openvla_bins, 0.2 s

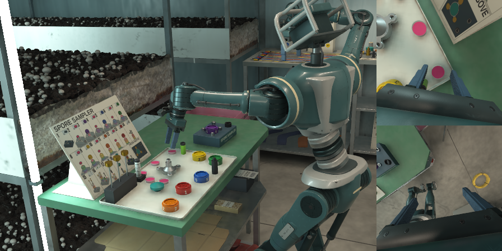R 478 -324 2152, 6 94 34, 72 -27 64, 110. L -77 77 2002, -23 95 21, -40 -29 87, 56. Base. Camera 1653, -6 -94 -34

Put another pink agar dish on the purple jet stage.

128 128 128 128 128 128 255 127 129 129 128 128 128 129 128 128 128
